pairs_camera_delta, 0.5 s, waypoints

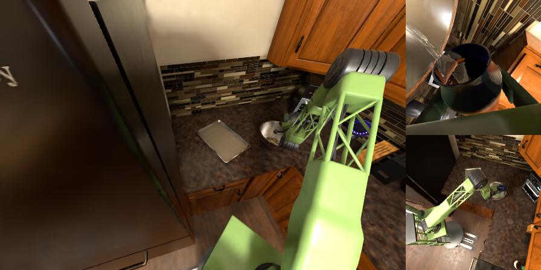R 619 -112 973, 40 -66 64, -62 -71 -34, 81. Base. Camera 865, 0 -67 -74

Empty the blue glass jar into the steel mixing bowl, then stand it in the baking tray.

position x=-16 y=-4 z=-1 rotation rx=-2.3 ry=+17.9 rz=-15.4 grip=-10 | base forward=+0 left=+0 turn_left=+0.0
